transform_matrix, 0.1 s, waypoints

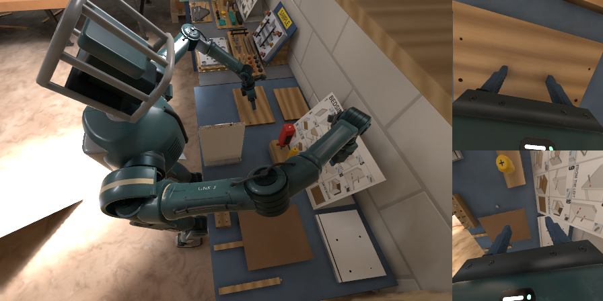R 603 -141 1093, -1 -4 -100, 100 4 -1, 70. L 513 407 855, 26 0 -96, 1 -100 0, 80. Base. Camera 228 -425 1712, 9 53 -85, 99 -15 1
right matrix: -0.041 0.999 -0.008 0.603 0.998 0.041 -0.041 -0.141 -0.041 -0.010 -0.999 1.093; gripper: 0.070
left matrix: 0.964 0.008 0.264 0.513 0.008 -1.000 -0.002 0.407 0.264 0.004 -0.964 0.855; gripper: 0.080
base: 0.000 0.000 0.000

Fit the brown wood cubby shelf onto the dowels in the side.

right matrix: -0.041 0.999 -0.006 0.603 0.998 0.041 -0.045 -0.142 -0.044 -0.008 -0.999 1.093
left matrix: 0.964 0.007 0.265 0.512 0.008 -1.000 -0.002 0.409 0.265 0.004 -0.964 0.847; gripper: 0.079
base: 0.001 0.001 0.000
